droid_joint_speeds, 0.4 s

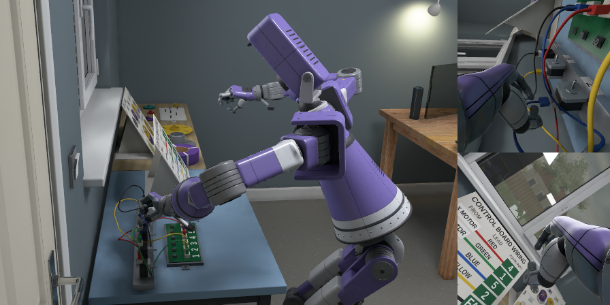R joints 90 115 -70 123 20 3 54, 468 -424 335, 71 -7 -70, 65 44 62, 14, tips 17 27 106, 17 67 108, 7 43 74, -10 40 66. L joints 112 56 -119 107 -35 -27 65, 600 177 103, 81 13 -58, -30 93 -20, 5, tips 17 -33 106, 18 -61 108, 6 -43 74, -10 -40 66. Torso joints 402. Base. Camera 0 1576 843, 20 -92 -32, -97 -22 3

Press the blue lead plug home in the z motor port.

[0.00, 0.00, 0.00, 0.00, 0.00, 0.00, 0.00, 0.85, 0.000, 0.000, 0.000, 0.000, 0.000, 0.000, 0.000, 0.000, 0.000, 0.000, 0.000, 0.000, 0.00, 0.01, 0.00, 0.01, 0.00, 0.00, 0.00, 1.00, 0.000, -0.005, 0.000, 0.001, 0.016, 0.001, 0.000, 0.000, 0.000, 0.000, 0.000, 0.000, 0.000, 0.000, 0.000, 0.000]
